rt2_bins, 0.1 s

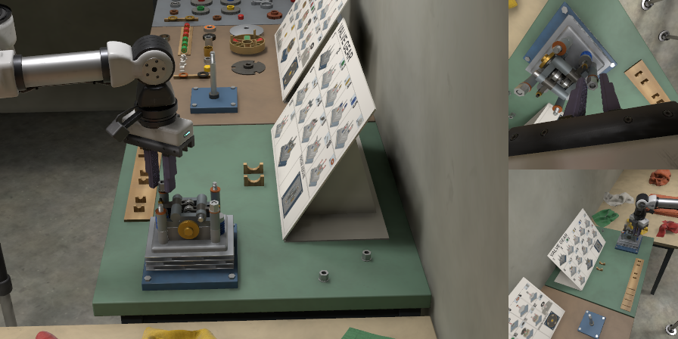R 605 -313 141, 0 0 -100, -87 49 0, 20. Base. Camera 749 -1532 890, 1 86 -51, 100 -2 -1

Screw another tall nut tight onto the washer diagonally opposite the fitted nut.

0 128 128 128 128 128 134 190 128 128 128
